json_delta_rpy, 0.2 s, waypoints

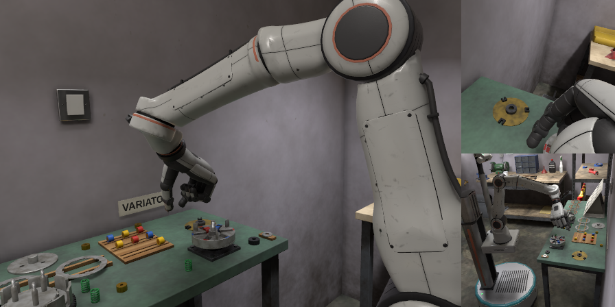R 629 -191 125, 40 -8 -91, -23 -97 -2, 7, tips 30 46 177, 30 87 177, 9 62 105, -14 56 94, -30 54 88. Camera 66 444 370, 53 -84 -14, -85 -53 -3

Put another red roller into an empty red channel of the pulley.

{"arm": {"position": {"x": 81.6, "y": 45.9, "z": -49.2}, "rotation": {"roll": 0.7, "pitch": 0.4, "yaw": 1.6}, "grip": 0.06, "thumb": {"thumb_x": 0.6, "thumb_y": -0.2, "thumb_z": 0.7}, "index": {"index_x": 0.0, "index_y": 0.1, "index_z": 0.0}, "middle": {"middle_x": -0.1, "middle_y": -0.7, "middle_z": 0.7}, "ring": {"ring_x": -1.1, "ring_y": 0.1, "ring_z": 0.6}, "little": {"little_x": -0.1, "little_y": 1.0, "little_z": 0.7}}}
